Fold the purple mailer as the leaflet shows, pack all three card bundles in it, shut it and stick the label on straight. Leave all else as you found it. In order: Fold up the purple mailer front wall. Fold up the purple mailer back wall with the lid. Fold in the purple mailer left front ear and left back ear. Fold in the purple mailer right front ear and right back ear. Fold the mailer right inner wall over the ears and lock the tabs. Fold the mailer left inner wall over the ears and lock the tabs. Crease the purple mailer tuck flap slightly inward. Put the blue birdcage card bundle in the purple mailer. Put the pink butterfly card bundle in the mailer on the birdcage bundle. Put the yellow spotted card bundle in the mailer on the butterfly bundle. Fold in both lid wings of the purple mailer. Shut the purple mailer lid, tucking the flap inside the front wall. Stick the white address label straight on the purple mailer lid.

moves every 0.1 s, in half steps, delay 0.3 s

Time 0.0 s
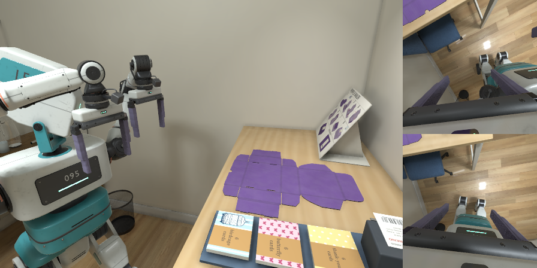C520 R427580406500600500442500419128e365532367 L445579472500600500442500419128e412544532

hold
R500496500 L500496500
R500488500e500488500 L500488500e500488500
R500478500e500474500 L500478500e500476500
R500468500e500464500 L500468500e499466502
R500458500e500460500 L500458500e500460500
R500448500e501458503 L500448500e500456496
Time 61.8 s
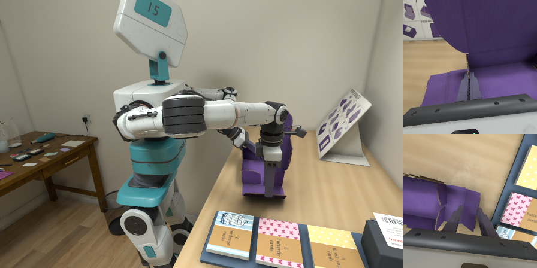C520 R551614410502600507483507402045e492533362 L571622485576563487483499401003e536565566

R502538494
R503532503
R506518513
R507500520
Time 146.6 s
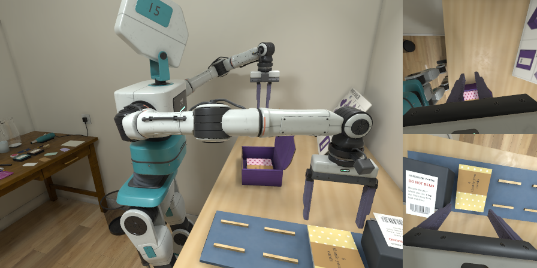C520 R581610369500600500404500529112e506542374 L572573522500600500599500483030e526527577

R502526501
R500516500
hold
hold
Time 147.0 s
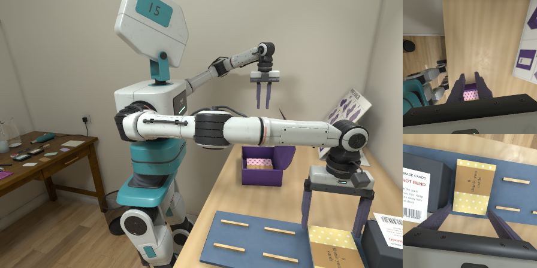C520 R581618370500600500404500529112e507545374 L572573522500600500599500483030e526527577

R500498500500500500482
hold
hold
hold
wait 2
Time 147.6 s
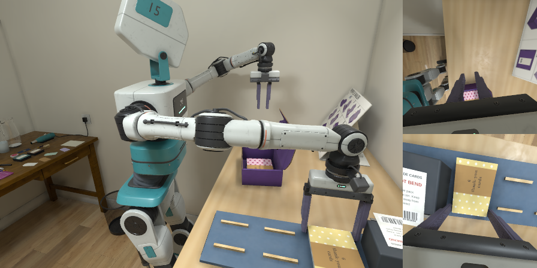C520 R581620370500600500404500529112e507546374 L572573522500600500599500483030e526527577

hold
hold
R497482501e496484498
R495464502e493472497
R490460509
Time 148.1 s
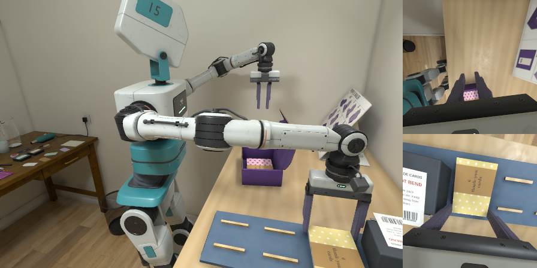C520 R581620370500600500404500529104e507546374 L572573522500600500599500483030e526527577

R485468520
R477476536500498500500
R469482554500496500500
R461484568502496501500
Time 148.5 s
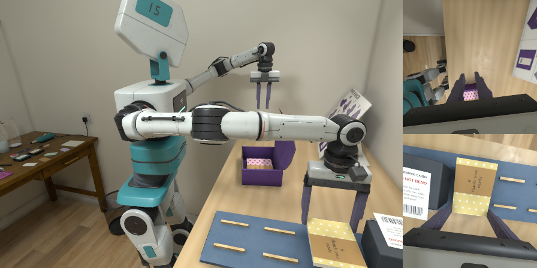C520 R580614371500600500404500529104e505542373 L572573522500600500599500483030e526527577

R456484577501496503500
R454484583501494503500
R455484583
R456484581500496500500
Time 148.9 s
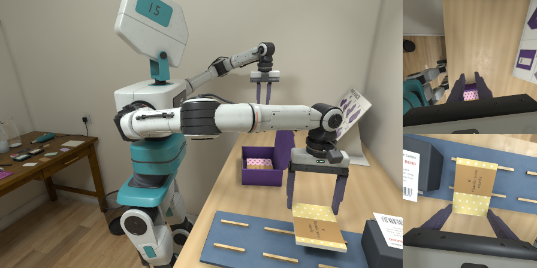C520 R574610382501600500404501527104e500537368 L572573522500600500599500483030e526527577

R454486581500494500500
R454484583502494501500e498474510
R457484584502494501500e504474517
R462486584
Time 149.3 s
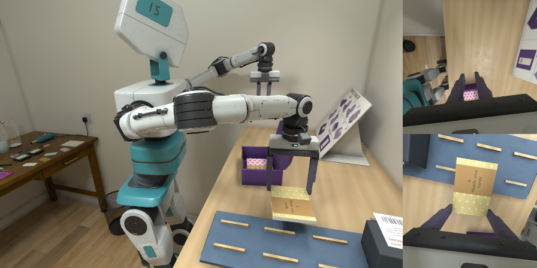C520 R562606402501600499403501523104e497532366 L572573522500600500599500483030e526527577

R467488586501496503500
R478488591
R488492592500496500500
R499496592
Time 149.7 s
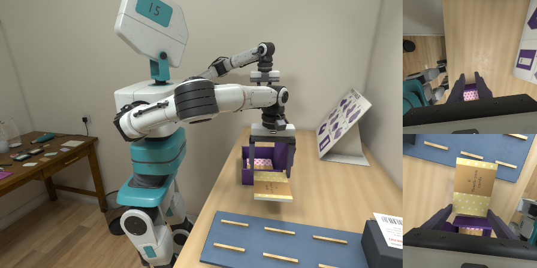C520 R553603421500600500402500519104e497527370 L572573522500600500599500483030e526527577

R510498593
R516498593e538492576
R521500591
R522500589
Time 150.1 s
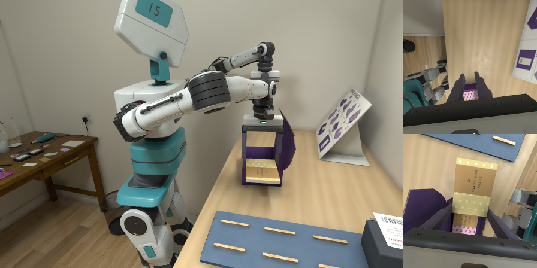C520 R551602441500600500401500517104e505525380 L572573522500600500599500483030e526527577

R521502586
R519506577
R517510565
R514514551
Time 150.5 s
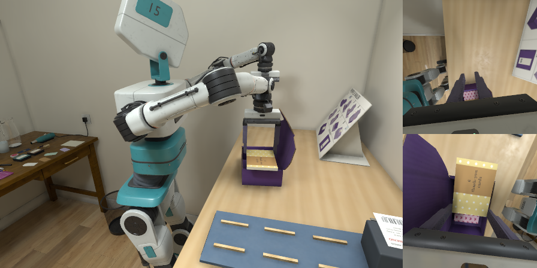C520 R556602461500600500401500517104e513525398 L572573522500600500599500483030e526527577

R510516539
R506510522
hold
hold
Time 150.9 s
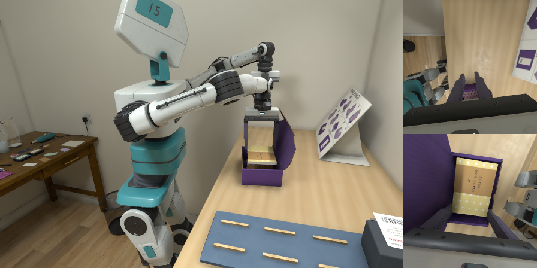C520 R559604474500600500401500517104e517528412 L572573522500600500599500483030e526527577

hold
hold
R498516499
R496536500
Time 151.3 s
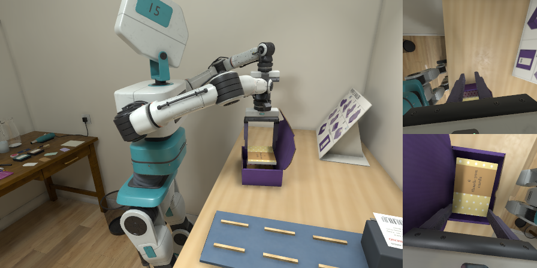C520 R560605477500600500401500517104e518529415 L572573522500600500599500483030e526527577

R498546499
R500544500
R500536500
R500524500500498500510
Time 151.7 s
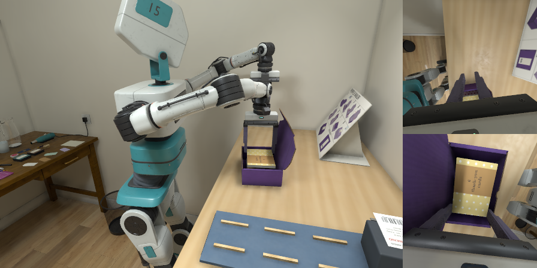C520 R559611477500600500401500517104e518531414 L572573522500600500599500483030e526527577

R498512499500498500504
R498504499500500500500
R500500500
hold
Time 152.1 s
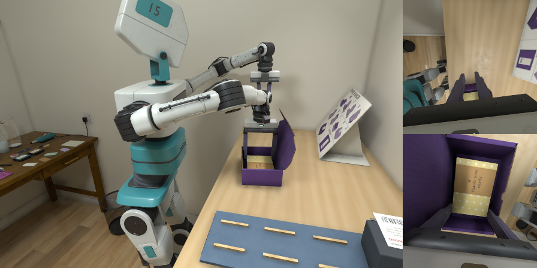C520 R559618477500600500401500516104e520535414 L572573522500600500599500483030e526527577

hold
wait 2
R502474501e496480505
R502448501500500500497
R499436491
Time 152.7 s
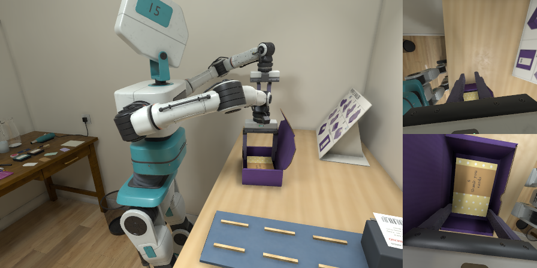C520 R559618477500600500401500517108e520535414 L572573522500600500599500483030e526527577

R498438478 L501502498502500501503
R497454449500500500491 L511512483498500504500
R491472425500500500480 L520524467494500509508
R489482409 L530536454490500513500
